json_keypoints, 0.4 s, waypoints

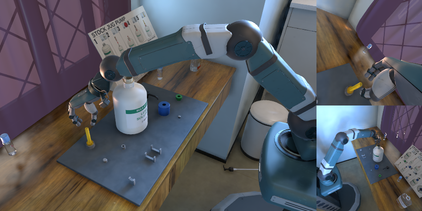R 729 198 122, 0 0 -100, 97 26 0, 31, tips 15 24 124, 24 70 125, 7 70 125. Base. Camera 251 712 721, 30 -72 -63, -92 -38 0
{"arm": {"points": [729.0, 197.6, 242.4, 704.1, 191.1, 122.5, 753.4, 204.4, 122.3], "thumb": [14.7, 23.9, 124.3], "index": [24.1, 69.9, 125.4], "middle": [6.7, 70.1, 124.9]}, "base": [0.0, 0.0, 0.000]}

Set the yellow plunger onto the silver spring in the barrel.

{"arm": {"points": [724.5, 201.9, 215.2, 703.7, 197.5, 95.0, 746.8, 208.2, 95.3], "thumb": [15.2, 28.9, 124.3], "index": [23.6, 66.3, 125.4], "middle": [6.7, 67.1, 124.9]}, "base": [-0.9, 0.0, 0.000]}
